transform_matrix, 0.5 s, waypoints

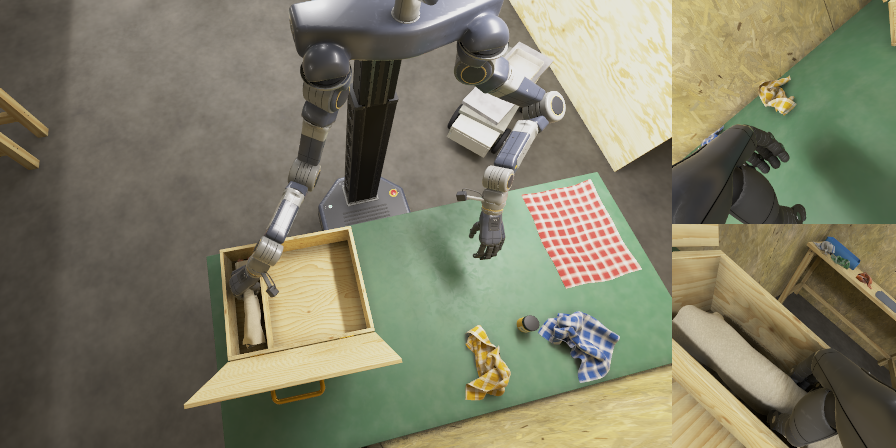R 469 -562 896, 9 3 -100, 17 -99 -2, 10, tips 17 32 125, 21 60 126, 4 56 125, -13 52 122, -28 53 109. L 500 172 963, 6 -8 -100, -99 14 -7, 52, tips 15 -13 125, 21 -80 125, 4 -80 125, -13 -81 122, -27 -83 109. Base. Camera 774 -347 2060, -38 9 -92, 23 97 0
right matrix: 0.982 0.166 0.086 0.469 0.164 -0.986 0.033 -0.562 0.090 -0.019 -0.996 0.896; gripper: 0.010; thumb: 0.017 0.032 0.125; index: 0.021 0.060 0.126; middle: 0.004 0.056 0.125; ring: -0.013 0.052 0.122; little: -0.028 0.053 0.109
left matrix: -0.144 -0.988 0.059 0.500 -0.987 0.140 -0.076 0.172 0.066 -0.069 -0.995 0.963; gripper: 0.052; thumb: 0.015 -0.013 0.125; index: 0.021 -0.080 0.125; middle: 0.004 -0.080 0.125; ring: -0.013 -0.081 0.122; little: -0.027 -0.083 0.109
base: 0.000 0.000 0.000

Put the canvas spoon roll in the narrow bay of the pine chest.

right matrix: 0.983 0.164 0.087 0.469 0.162 -0.986 0.035 -0.562 0.092 -0.020 -0.996 0.896; gripper: 0.000; thumb: 0.016 0.048 0.119; index: 0.020 0.050 0.123; middle: 0.005 0.053 0.124; ring: -0.013 0.052 0.121; little: -0.027 0.053 0.109
left matrix: -0.144 -0.988 0.059 0.499 -0.987 0.140 -0.077 0.172 0.067 -0.069 -0.995 0.963; index: 0.021 -0.080 0.126
